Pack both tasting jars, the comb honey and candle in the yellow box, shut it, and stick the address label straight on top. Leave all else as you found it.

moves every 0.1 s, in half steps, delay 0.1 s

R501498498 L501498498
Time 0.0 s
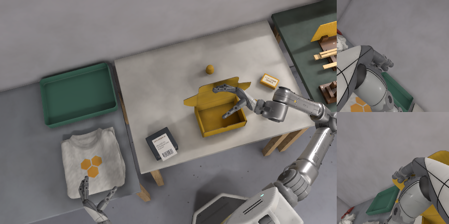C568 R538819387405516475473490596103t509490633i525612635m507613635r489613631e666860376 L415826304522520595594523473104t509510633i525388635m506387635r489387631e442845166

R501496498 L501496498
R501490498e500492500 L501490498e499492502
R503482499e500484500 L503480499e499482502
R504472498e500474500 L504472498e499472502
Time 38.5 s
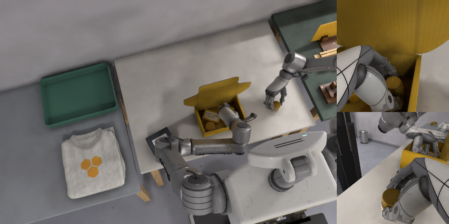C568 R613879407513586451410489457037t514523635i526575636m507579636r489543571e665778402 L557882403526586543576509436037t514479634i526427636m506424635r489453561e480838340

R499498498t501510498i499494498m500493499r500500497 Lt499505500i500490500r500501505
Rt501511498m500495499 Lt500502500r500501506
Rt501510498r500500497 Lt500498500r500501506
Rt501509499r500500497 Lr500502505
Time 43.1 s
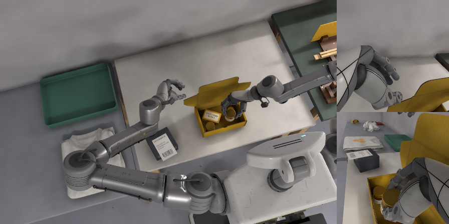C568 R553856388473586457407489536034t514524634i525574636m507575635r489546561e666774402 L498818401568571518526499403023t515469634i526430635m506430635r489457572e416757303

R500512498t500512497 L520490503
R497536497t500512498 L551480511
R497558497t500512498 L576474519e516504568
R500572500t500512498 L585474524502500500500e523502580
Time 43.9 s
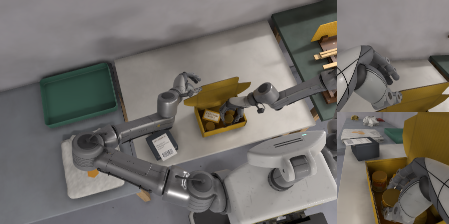C568 R552875388473586456407490536034t514524634i525574636m507575635r489546561e664791399 L515813406568571518526500403023t515469634i526430635m506430635r489457572e420757318

R499522498t500506499i500497499m500497499 L499498496
Rt500500499i500499500m500499500
Rt500499500i500501500m500501500
R502500499
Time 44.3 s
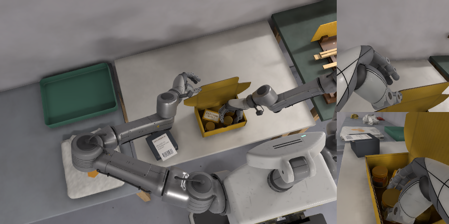C568 R552878388473586457407489536037t514522634i526575636m507576635r489546561e663794399 L515813406568571518526500403023t515469634i526430635m506430635r489457572e420757318

Rt500499500i500501500m500501500
Ri500501500m500502500
Rt499495500i499506500m500505500r500500501
Ri500508500m500506500r500498505
Rt500497500i500506500r500499506
Rt500501500r500499506
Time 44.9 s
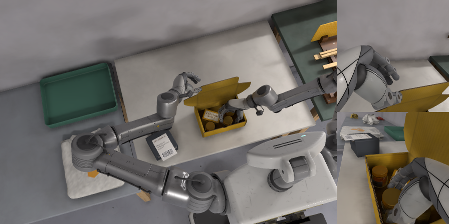C568 R552878388473586457407489536048t513518634i525582636m507582635r489545564e664794398 L515813406568571518526500403023t515469634i526430635m506430635r489457572e420757318

Rt500501500m499500500r500499505
Rr500499504
Rr500499503
hold
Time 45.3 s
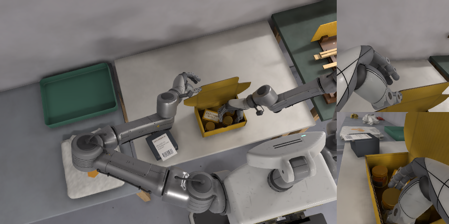C568 R552878388473586457407489536048t513518634i526583636m507583635r489544570e664794398 L515813406568571518526500403023t515469634i526430635m506430635r489457572e420757318

R500490498
R500474498
R502454499
R502436499
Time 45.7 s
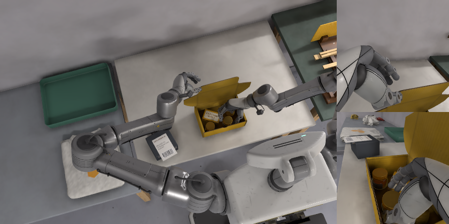C568 R552874388473586457407489536048t513518634i526583636m507583635r489543571e664790400 L515813406568571518526500403023t515469634i526430635m506430635r489457572e420757318

R506432500498508501500t501503500i500495500m500497500
R515438500493520502500t501507500i500492499m500493500
R528440503491530504500t502510500m500490500
R543430509490534506500t501509500i500494500m500495500
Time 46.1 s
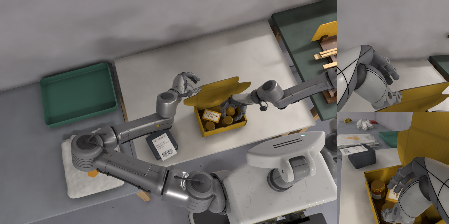C568 R554862388468585457411490545038t514523634i526577635m506578635r489543571e668783399 L514813406568571518526500403023t515469634i526430635m506430635r489457572e420757318

R556424516490532506500t501503500m500495500
R562422524490530506500t500503500i500496500
R562422532491528504500t500502499i500499499
R558424540491528504500t500499500i500498500
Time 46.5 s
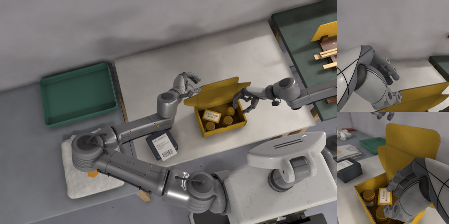C568 R566844394455580461426491567025t515530634i526571635m506571635r489543571e688773387 L515813406568571518526500403023t515469634i526430635m506430635r489457572e420757318

R552424546493528504500t500499500i500500501
R547426551493528504500t500504499i500498500m500498499r500500499
R535426558493528504500t500500501i500499500m500499500r500500501
R519426563491530504500t500501500i500499499r500500501e505444489
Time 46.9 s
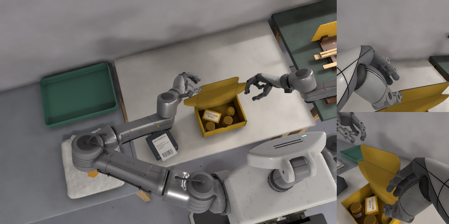C568 R575829405445577467441493581022t515531634i526570635m506570635r489543571e697761379 L515813406568571518526500403023t515469634i526430635m506430635r489457572e420757318

R494428563491532504500t500504499i500497499m500498499r500500499e492450506
R467432556490534506500t500501500i500501500m500501500r501500500e473472524
R444446541492534506500e461496540
R432466522493534504500i500502501r500500501
